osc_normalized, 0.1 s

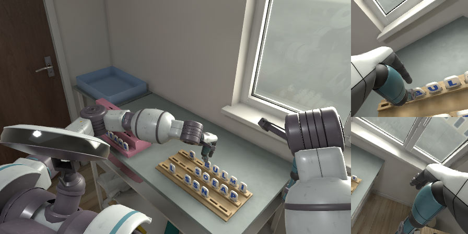R 379 -579 1247, 1 0 -100, 87 -50 1, 119, tips 21 -14 152, 30 130 154, 6 130 155. L 756 -226 915, 9 -2 -100, -98 16 -10, 7, tips 21 -39 153, 24 -77 155, 9 -54 93. Camera -183 -473 1738, 77 34 -53, 41 -91 1

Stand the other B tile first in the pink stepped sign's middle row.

[0.000, 0.000, 0.000, 0.000, 0.000, 0.000, -1.00, 0.000, 0.000, 0.000, 0.000, 0.000, 0.000, 0.000, 0.000, 0.000, 0.002, 0.003, -0.031, 0.000, 0.000, 0.007, 0.88, 0.000, 0.000, 0.000, 0.000, 0.000, 0.000, 0.000, 0.000, 0.000]
